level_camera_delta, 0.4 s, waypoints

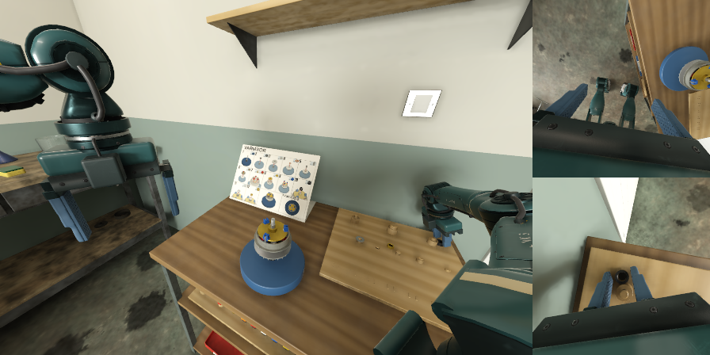R 637 474 490, 41 91 -2, -8 1 -100, 32. L -214 179 231, 0 100 0, 87 0 50, 110. Base. Head -30 25. Camera 510, 0 42 91, 100 0 0

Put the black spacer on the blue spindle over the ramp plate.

R500508500500500500500 L500500500 B500500500 E500500
